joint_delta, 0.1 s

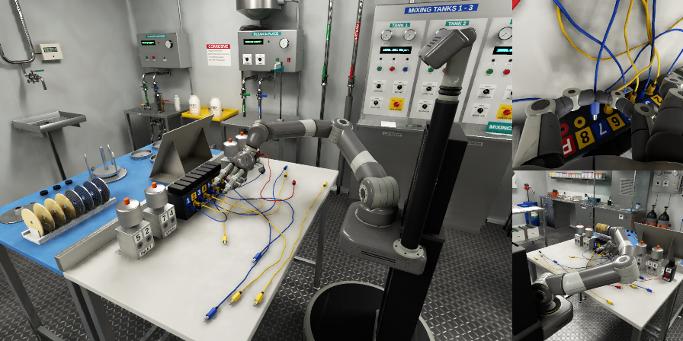R joints 59 71 98 103 -84 73 -61, 660 84 51, 28 43 -86, 1 89 45, 0, tips 0 -16 158, 30 106 170, 0 5 161, -30 106 170. Torso joints 598. Base. Camera 48 1048 668, 41 -81 -42, -90 -45 -2

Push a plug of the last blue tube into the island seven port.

R510555513473548506442500t500502499i500500500m500496498r500500500 B500500500
